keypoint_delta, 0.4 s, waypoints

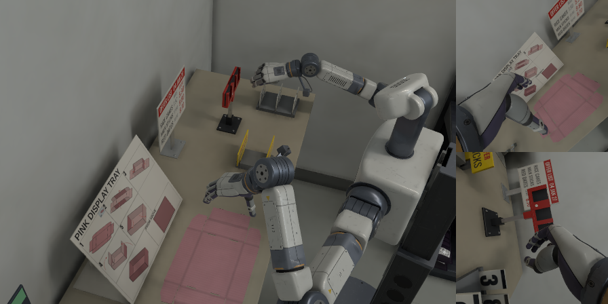R 172 1220 1617, -53 72 45, -83 -32 -46, 16, tips 15 31 124, 24 62 126, 6 62 125, -10 41 66, -21 40 59. L 59 1034 851, 0 100 0, 86 0 -50, 96, tips 15 12 123, 21 -106 124, 4 -106 125, -13 -107 122, -28 -104 102. Base. Camera 2219, 3 70 71, 100 -4 0

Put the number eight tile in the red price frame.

R490483565571545451552548475t500500500i500500500m500500500r500500500l500500500 B500500500
